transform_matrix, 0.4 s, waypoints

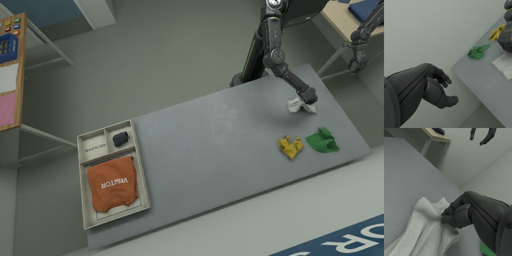R 559 -23 57, 0 1 -100, 3 100 1, 0, tips 13 34 105, 18 43 106, 2 40 106, -10 38 102, -23 40 92. L 496 241 203, 31 -5 -95, -94 14 -31, 30, tips 13 -18 105, 17 -61 105, 3 -61 105, -10 -61 102, -23 -63 92. Base. Camera 945 -894 1187, -35 3 -93, 28 96 -7
right matrix: -0.999 0.035 -0.001 0.559 0.035 0.999 0.014 -0.023 0.001 0.013 -1.000 0.057; gripper: 0.000; thumb: 0.013 0.034 0.105; index: 0.018 0.043 0.106; middle: 0.002 0.040 0.106; ring: -0.010 0.038 0.102; little: -0.023 0.040 0.092
left matrix: -0.146 -0.941 0.305 0.496 -0.989 0.138 -0.049 0.241 0.004 -0.309 -0.951 0.203; gripper: 0.030; thumb: 0.013 -0.018 0.105; index: 0.017 -0.061 0.105; middle: 0.003 -0.061 0.105; ring: -0.010 -0.061 0.102; little: -0.023 -0.063 0.092
base: 0.000 0.000 0.000

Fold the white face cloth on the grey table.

right matrix: -0.999 0.046 0.004 0.559 0.046 0.999 0.012 -0.023 -0.004 0.013 -1.000 0.066; gripper: 0.001; thumb: 0.020 0.078 0.074; index: 0.014 0.017 0.091; middle: 0.006 0.026 0.097; ring: -0.010 0.039 0.102
left matrix: -0.147 -0.941 0.305 0.496 -0.989 0.138 -0.050 0.241 0.005 -0.309 -0.951 0.203; gripper: 0.031; little: -0.023 -0.062 0.092
